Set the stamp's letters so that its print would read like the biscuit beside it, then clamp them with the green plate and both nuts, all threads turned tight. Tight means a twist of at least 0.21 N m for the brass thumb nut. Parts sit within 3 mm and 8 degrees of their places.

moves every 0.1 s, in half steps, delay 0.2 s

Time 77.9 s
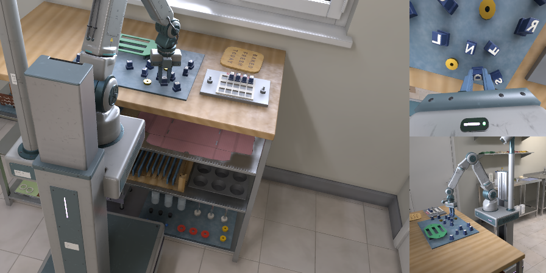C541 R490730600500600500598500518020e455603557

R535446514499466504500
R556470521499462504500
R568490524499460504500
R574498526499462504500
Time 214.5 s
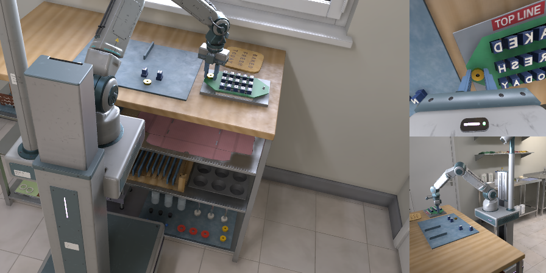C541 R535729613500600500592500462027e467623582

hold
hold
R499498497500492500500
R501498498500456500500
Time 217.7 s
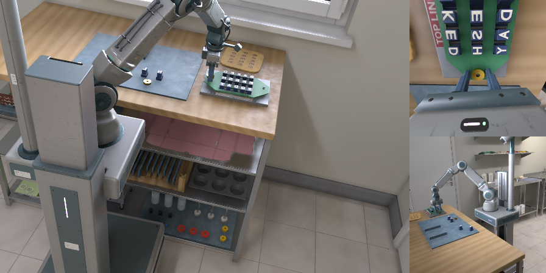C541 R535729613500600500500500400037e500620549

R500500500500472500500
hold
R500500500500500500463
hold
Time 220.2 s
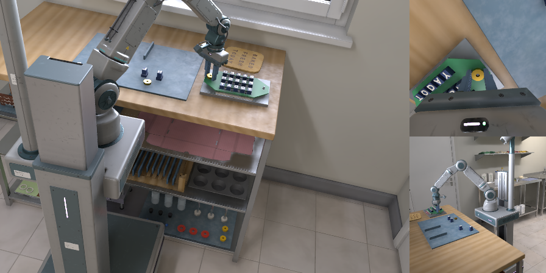C541 R535728612500600500435500576027e484617564

R502502501500612500500
R502502501500612500500
R502502501498612499500
R502502501498612499500
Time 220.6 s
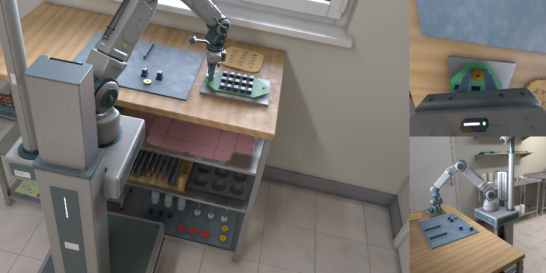C541 R535728612500600500508500600027e479618569

R503502499498612499500
R503500499498612499500
R503500499498612499500
R503500499498612499500
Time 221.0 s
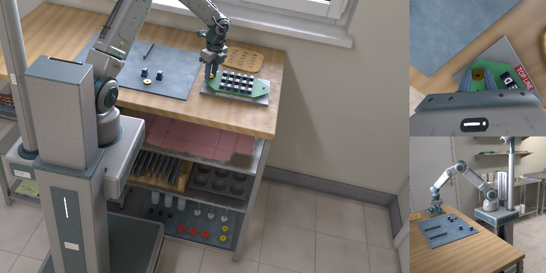C541 R535729613500600500570500572027e474619574

R501500498498612499500
R501500498498604499500
R501500498500568500500
R501500498500528500500
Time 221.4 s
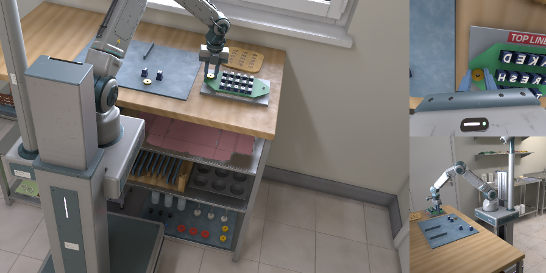C541 R535729613500600501600500492027e469622580

hold
hold
R501500498498500499510
hold
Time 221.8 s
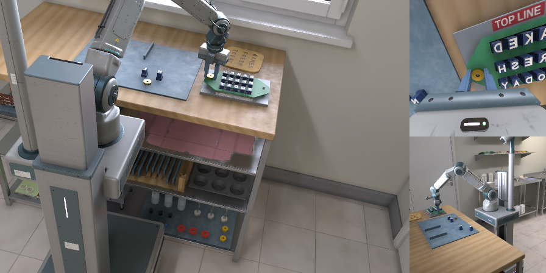C541 R535729613500600501593500462027e467623582

hold
hold
R499500502500492500500
R500500500500456500500
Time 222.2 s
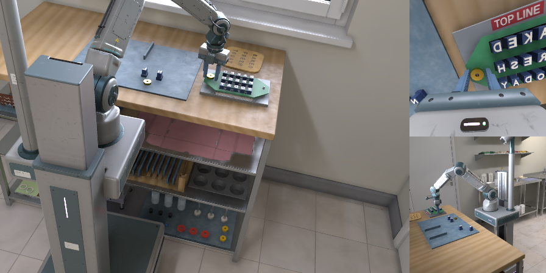C541 R536729612500600500592500462037e467623583

R500500500502416501500
R501500498501392503500
R500500500500388500500
R500500500500388500500
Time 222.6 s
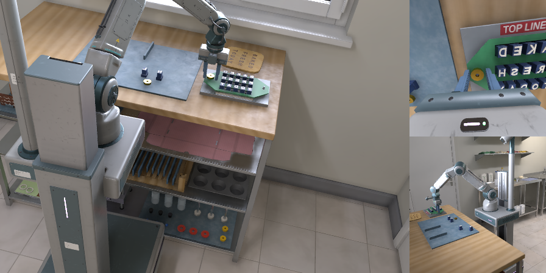C541 R536729613500600500599500490037e469622580

R498500499500388500500
R500498500500388500500
R500498500500388500500
R500500500500388500500
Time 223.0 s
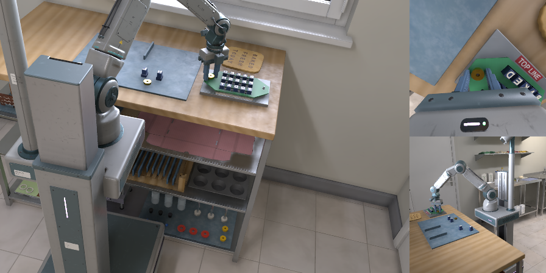C541 R536729612500600500577500563037e474619575

R500500500500390500500
R500500500499390502500
R500500500499388502500
R500500500500388500500
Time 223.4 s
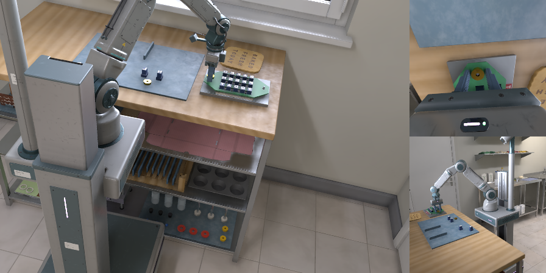C541 R536729612501600500510500599037e479618570

R500500500502388501500
R498500499500388500500
R500500500500388500500
R499498502500388500500e529502469
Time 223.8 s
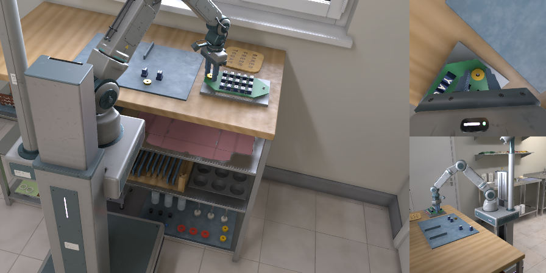C541 R535729613500600500437500577037e484617564

R500498500500390500500
R501500498500390500500
R500500500500388500500
R500500500500388500500
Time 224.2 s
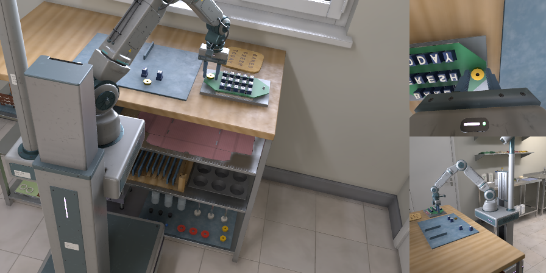C541 R536728613500600500400500510037e489617559

R500500500500388500500
R500500500499388502500
R499500502499388502500
R500500500500388500500
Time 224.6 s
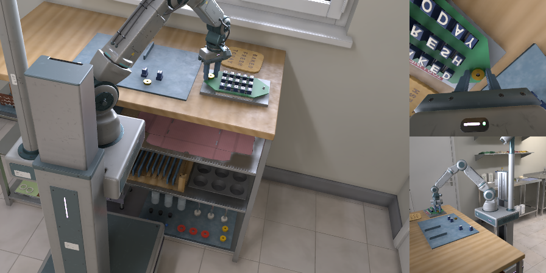C541 R536728612500600500423501437037e494618554

R500500500502388501500
R498500499502390501500
R500500500500396500500
R500500500500432500500
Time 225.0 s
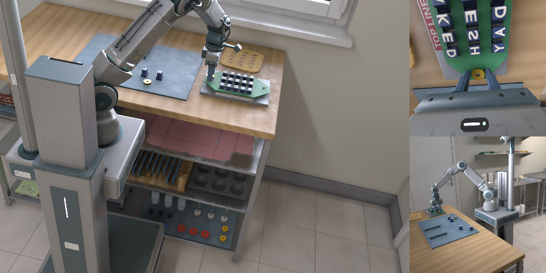C541 R536728613500600500481500402037e500620549

R499500502500472500500
hold
R500498500500500500463
hold
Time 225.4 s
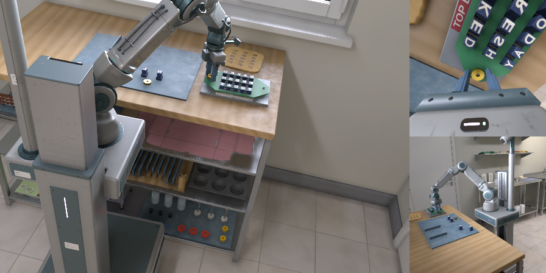C541 R536728612500600500539500408037e504622546

R500500500
hold
R499500502500508500500
R500500500500544500500
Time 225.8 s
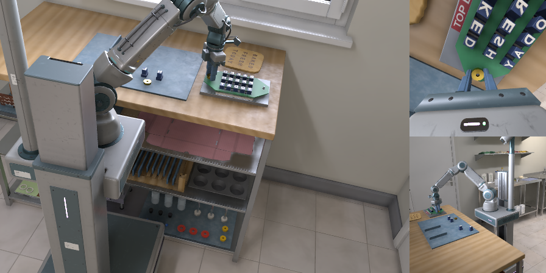C541 R536728612500600500539500408027e504622546

R500500500500584500500
R500500500500608500500
R499500502500612500500
R499500502500612500500
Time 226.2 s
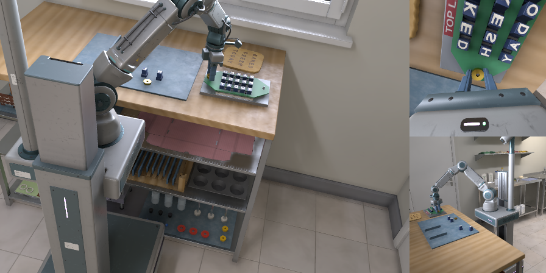C541 R536728612500600500521500402027e501621548

R499500502500612500500
R499500502500612500500
R499500502500612500500
R499500502500612500500
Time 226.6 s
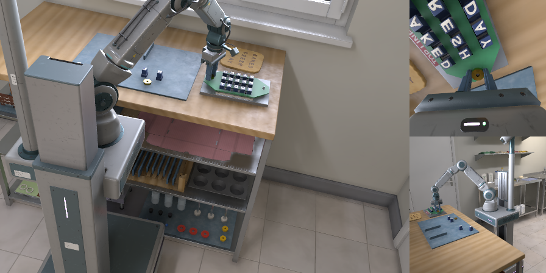C541 R536728612500600500446500416027e496618553

R499500502498612499500
R499500502498612499500
R501500503500612500500
R501500503500612500500
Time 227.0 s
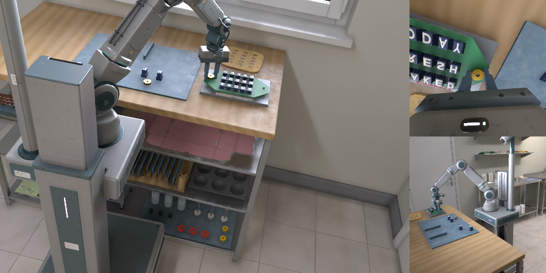C541 R536728612500600501402500479027e490617558

R501500503500610500500
R501500503500610500500
R502500501500612500500e481500521
R502500501500612500500
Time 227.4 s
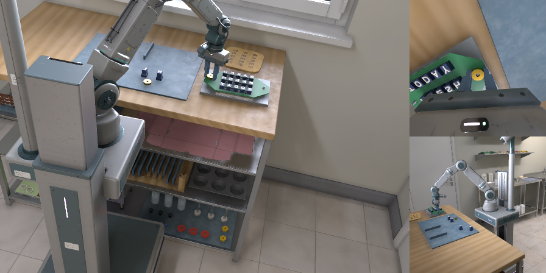C541 R535728612500600500422500562027e485617563

R502500501498612499500
R502500501498612499500
R502500501498612499500
R502500501498612499500
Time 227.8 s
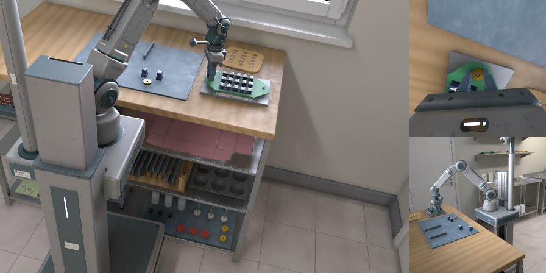C541 R535728612500600500488500599027e481617568

R502500501498612499500
R503500499498612499500
R503500499498612499500
R503500499498612499500
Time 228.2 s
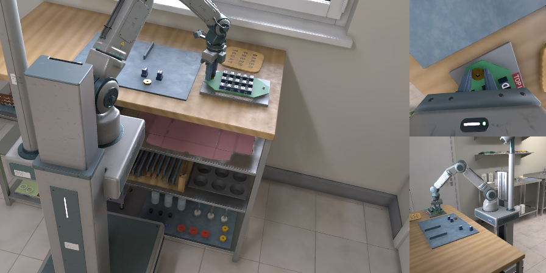C541 R535728613500600501562500578027e476619573

R503500499498612499500
R501500498498612499500
R501500498498606499500
R501500498498570499500
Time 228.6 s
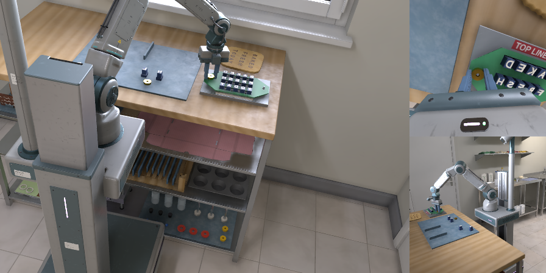C541 R535729613500600501599500512027e470621579

hold
hold
hold
R501500498500500500510
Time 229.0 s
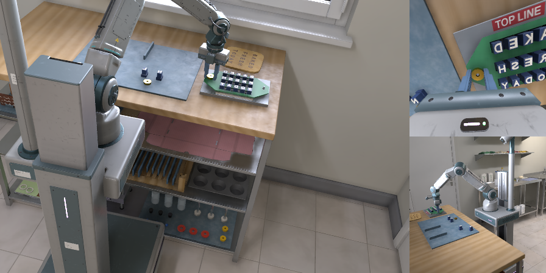C541 R535729613500600501593500462027e467623582

hold
hold
hold
R500500500498476499500
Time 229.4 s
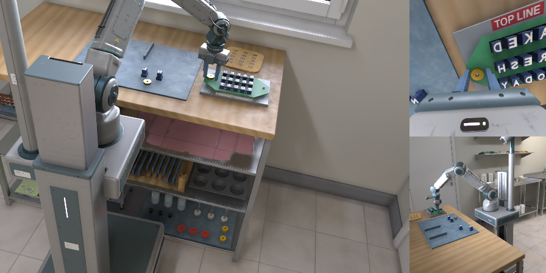C541 R536729612500600501592500462037e467623582

R500500500500434500500
R500500500500402500500
R500500500500390500500
R500500500500388500500
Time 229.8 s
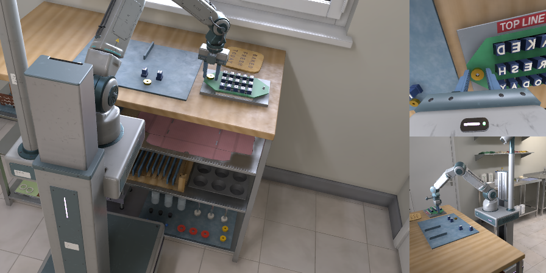C541 R536729613500600500598500481037e468623581

R500498500500388500500
R500498500499388502500
R500498500500388500500
R500500500500388500500
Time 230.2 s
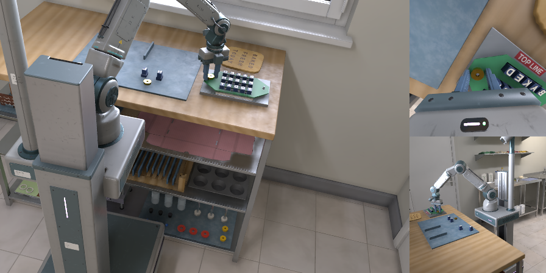C541 R536729612500600500588500547037e473620576

R500500500500388500500
R500500500499388502500
R500500500499390502500
R500500500500390500500
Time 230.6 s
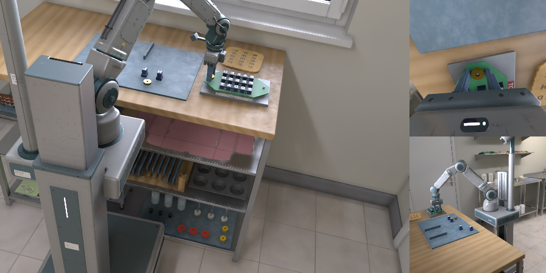C541 R536728613501600500519500598037e478618570

R500500500502388501500
R500500500502388501500
R500500500500388500500e529498469
R498498499500388500500
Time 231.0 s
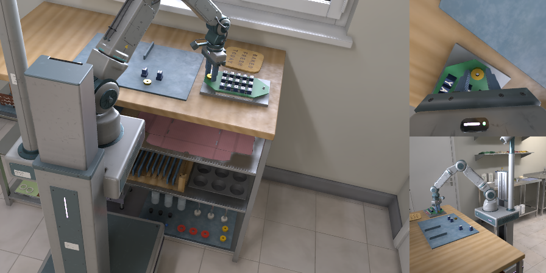C541 R536729613500600500453500588037e483617565

R500498500500388500500
R500500500500390500500
R500500500500388500500
R500500500500388500500
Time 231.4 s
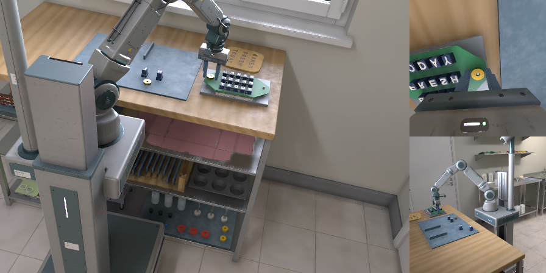C541 R536728613500600500404500529037e489617559

R500500500500388500500
R500500500500390500500
R500500500500388500500
R500500500500388500500
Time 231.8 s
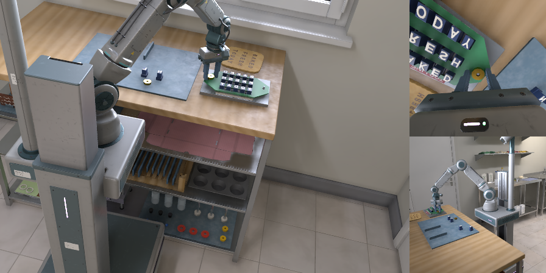C541 R536728613500600500417500444037e494618555

R500500500500388500500
R500500500500390500500
R500500500500388500500
R500500500500412500500
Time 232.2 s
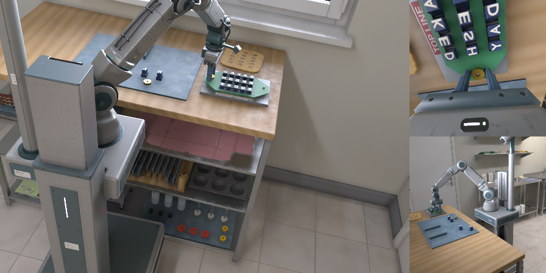C541 R536728613500600500471500404037e499619550

R500500500500454500500
hold
hold
R498500499500500500463
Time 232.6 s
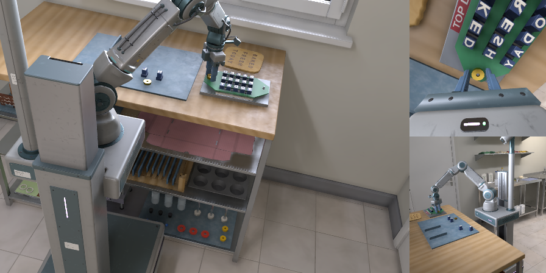C541 R536728612500600500538500408037e503621546

hold
hold
hold
R499498502502524501500
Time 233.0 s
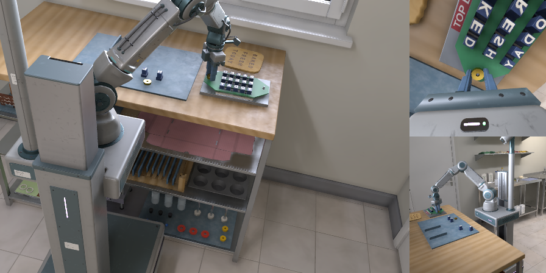C541 R536728612501600500539500408027e503621546

R500500500502566501500
R500500500500598500500
R500500500500610500500
R500500500500612500500
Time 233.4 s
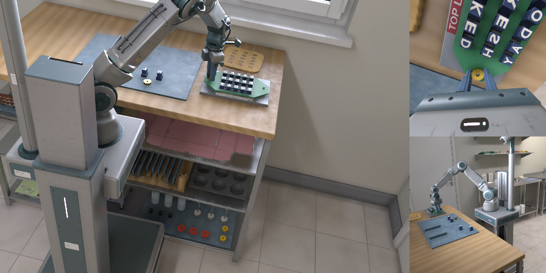C541 R536728612500600500521500402027e502621547

R499500502500612500500
R499500502500612500500
R499500502500612500500
R499500502500612500500
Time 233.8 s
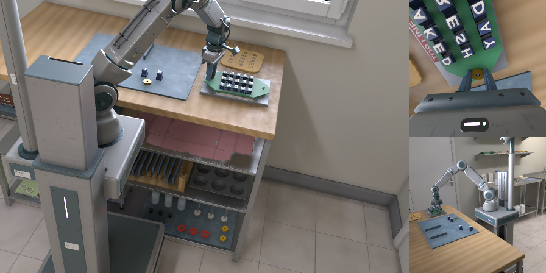C541 R536728612500600500446500416027e496618552

R499500502500612500500
R500500500500612500500
R500500500500612500500
R502500501500612500500e481500521
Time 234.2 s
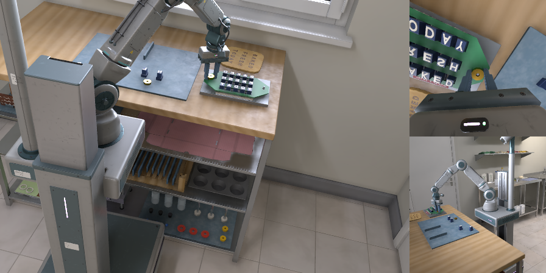C541 R536728612500600500402500479027e491617557

R502500501500612500500
R502500501500612500500
R502500501500612500500
R502500501500612500500
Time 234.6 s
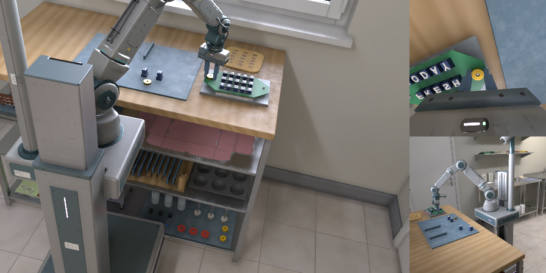C541 R535729612500600501416500554027e486617562

R502500501500612500500
R502500501500612500500
R502500501500612500500
R502500501500612500500
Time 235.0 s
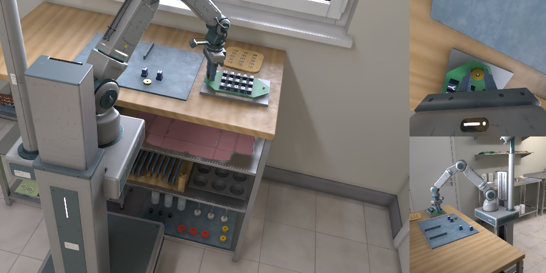C541 R535729612500600501479500598027e481617567

R502500501500612500500
R502500501500612500500
R503500499500612500500
R503500499498610499500
